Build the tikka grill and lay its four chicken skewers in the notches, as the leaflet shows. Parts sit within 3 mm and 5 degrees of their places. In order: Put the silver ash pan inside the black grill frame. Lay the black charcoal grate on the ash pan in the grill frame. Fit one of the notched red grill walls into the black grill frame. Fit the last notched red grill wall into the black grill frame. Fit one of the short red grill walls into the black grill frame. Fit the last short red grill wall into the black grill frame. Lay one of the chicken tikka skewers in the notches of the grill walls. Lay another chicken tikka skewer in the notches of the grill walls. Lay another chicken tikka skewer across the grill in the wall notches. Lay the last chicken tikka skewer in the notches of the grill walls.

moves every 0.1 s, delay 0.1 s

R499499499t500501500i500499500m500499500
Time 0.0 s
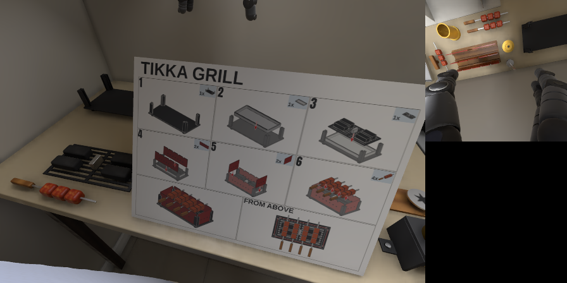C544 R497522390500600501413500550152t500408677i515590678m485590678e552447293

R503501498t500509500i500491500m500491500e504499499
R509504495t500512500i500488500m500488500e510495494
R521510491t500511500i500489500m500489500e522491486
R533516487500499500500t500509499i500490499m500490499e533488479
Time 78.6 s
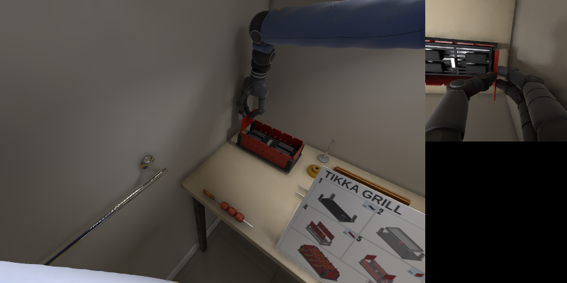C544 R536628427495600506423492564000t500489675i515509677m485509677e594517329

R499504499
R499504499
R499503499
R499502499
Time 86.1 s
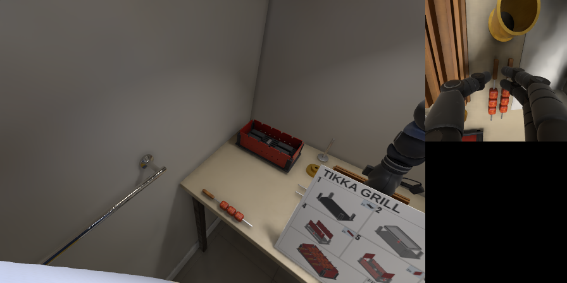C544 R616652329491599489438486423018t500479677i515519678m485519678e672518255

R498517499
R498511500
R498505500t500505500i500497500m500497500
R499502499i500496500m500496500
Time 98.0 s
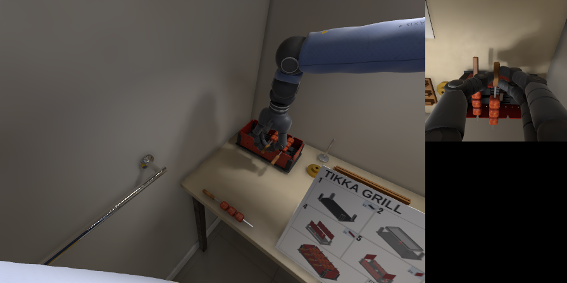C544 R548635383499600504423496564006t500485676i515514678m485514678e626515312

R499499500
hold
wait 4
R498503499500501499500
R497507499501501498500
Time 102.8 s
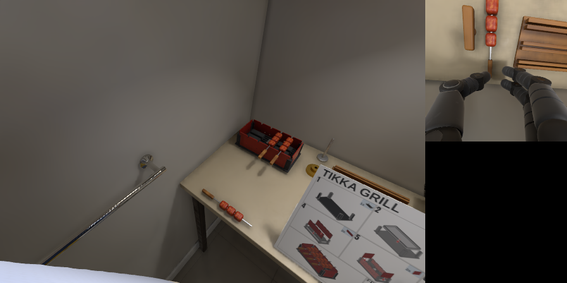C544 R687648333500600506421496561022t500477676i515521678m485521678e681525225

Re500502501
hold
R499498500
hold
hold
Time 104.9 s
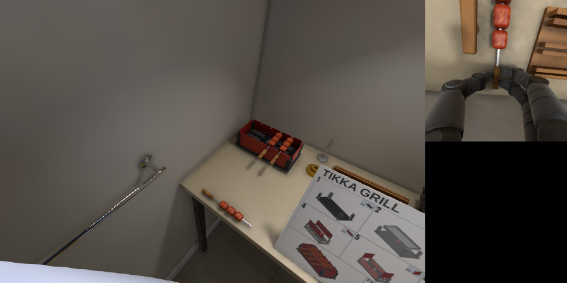C544 R689660331501600506420497560015t500481676i515518678m485518678e683535225

Rt500504500i500495500m500494500
Rt500501500i500499500m500498499
Rt500508497i500494498m500494497
Rt500516493i500489495m500488494
Rt500521490i500484493m500483493
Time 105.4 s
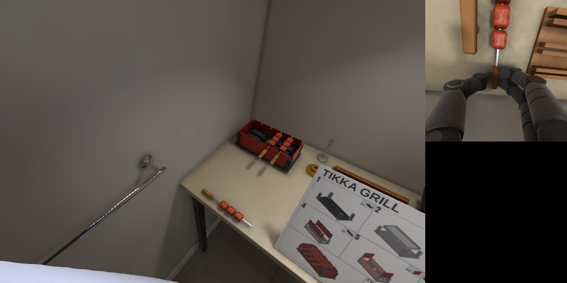C544 R689660331501600506420497560009t500482677i515514679m485513679e683535225

Rm500484493
R498498499t500520491m500483493
R497493500
R494486502501499500500
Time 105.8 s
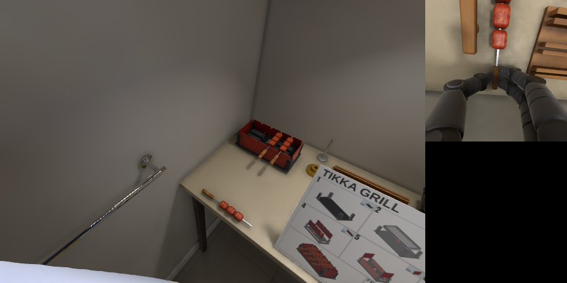C544 R689661331501600506420497560006t500484676i515513678m485512678e683535225

R482479507500495500500
R469475512500490500500
R457475519500484500500e494486520
R449476523499479501500e491482529
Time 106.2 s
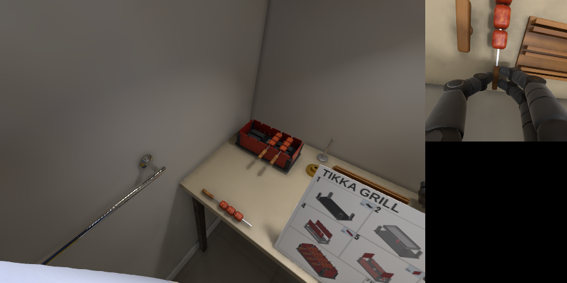C544 R682653334500600507416497554006t500484676i515513678m485512678e682531226

R446478527499474501500e489483535
R444481527499468501500e488485536
R444484527500464501500e486486538
R444485527500462501500e483485541
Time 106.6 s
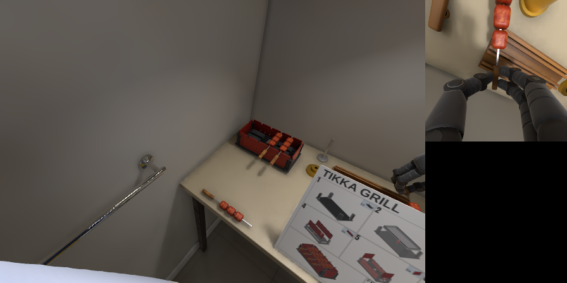C544 R660645345498600505402497518006t500484676i515513678m485512678e678523239

R443487525499462500500e481485542
R442488524500463500500e479486542
R440488523500464501500e478487541
R440488522500465501500e475487542
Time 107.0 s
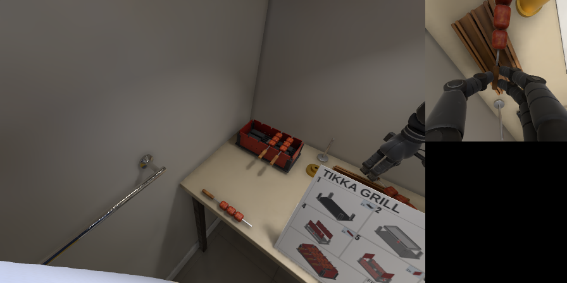C544 R635640356496600503408497462006t500484676i515513678m485512678e670515257

R440489522500466500500e472487543
R440489522500467500500e470487542
R441489521500468500500e468488541
R440489521499467500500e464488542
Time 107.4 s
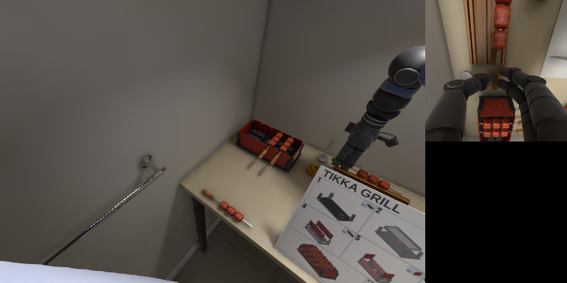C544 R610635366495600500439497421006t500484676i515513678m485512678e658509275

R440490521500466500500e461487541
R440490522500466501500e459488540
R440490521500465501500e455487539
R439491521500464500500
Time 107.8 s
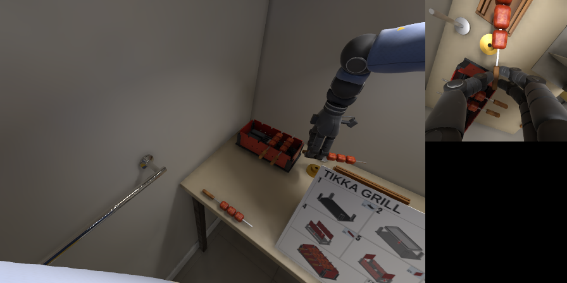C544 R584632375496600497485497401006t500484676i515513678m485512678e641502292

R439492521501463500500
R440494521501462500500i500484493m500484493
R443498519501464500500e447491531
R448502516500468500500
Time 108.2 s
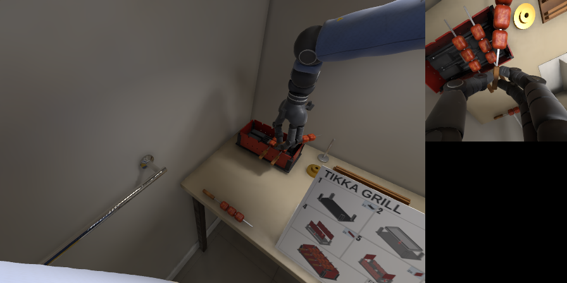C544 R559629384499600495540496409006t500484676i515513678m485512678e619496308

R458508512501474500500
R469512509501481501500
R482510505501489501500
R489507503501494500500
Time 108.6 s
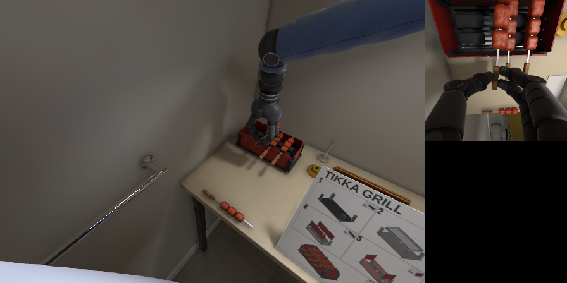C544 R542632390501600495571496430006t500484676i515513678m485512678e602495317

R495503501501497500500
hold
hold
hold
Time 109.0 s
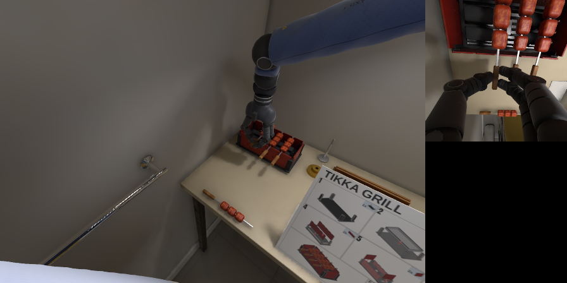C544 R538635391501600496577497436006t500484676i515513678m485512678e599496319

hold
hold
R498503499501499499500
R498508499502499498500
